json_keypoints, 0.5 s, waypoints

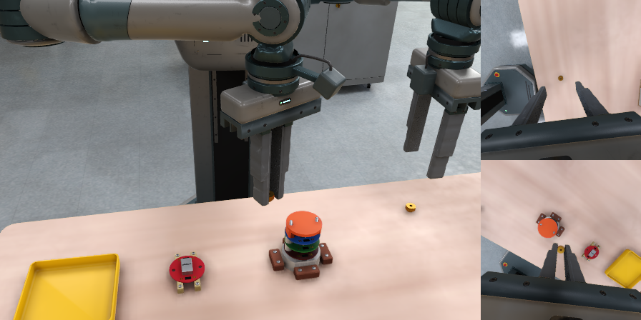R 634 14 129, 1 0 -100, 51 -86 0, 16. L 543 284 114, 0 0 -100, 99 10 0, 69. Camera 1161 -69 532, -83 7 -55, 8 100 0
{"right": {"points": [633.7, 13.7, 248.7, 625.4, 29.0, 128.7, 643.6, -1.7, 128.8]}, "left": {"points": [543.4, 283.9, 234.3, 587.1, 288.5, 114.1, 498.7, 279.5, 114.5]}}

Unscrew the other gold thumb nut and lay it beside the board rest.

{"right": {"points": [606.9, -83.7, 248.7, 611.7, -75.8, 128.7, 601.4, -92.9, 128.8]}, "left": {"points": [586.6, 199.9, 234.3, 630.6, 204.8, 114.2, 542.1, 195.8, 114.4]}}
